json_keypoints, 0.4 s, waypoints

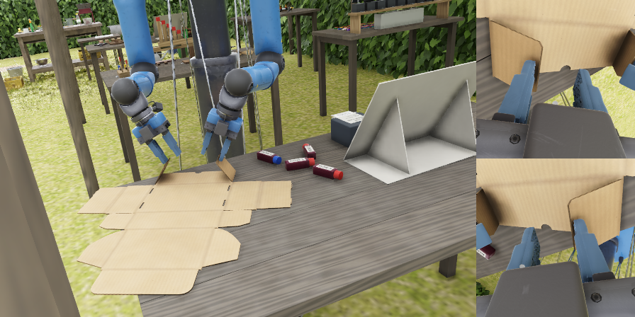R 362 -69 82, 0 43 -90, 0 -90 -43, 40. L 362 62 83, -1 -43 -90, 0 -90 43, 44. Base. Camera 1475 331 536, -91 -16 -39, -13 99 -11
{"right": {"points": [362.6, -121.3, 190.3, 362.3, -42.1, 95.3, 362.3, -96.3, 69.1]}, "left": {"points": [363.1, 113.7, 191.0, 362.5, 32.7, 96.8, 362.4, 90.9, 68.9]}, "base": [0.0, 0.0, 0.000]}

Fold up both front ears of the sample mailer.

{"right": {"points": [361.0, -129.5, 151.8, 360.8, -38.5, 68.0, 360.8, -88.6, 35.1]}, "left": {"points": [360.7, 121.7, 151.8, 360.9, 30.6, 68.2, 360.7, 80.8, 35.1]}, "base": [0.0, -0.1, 0.000]}
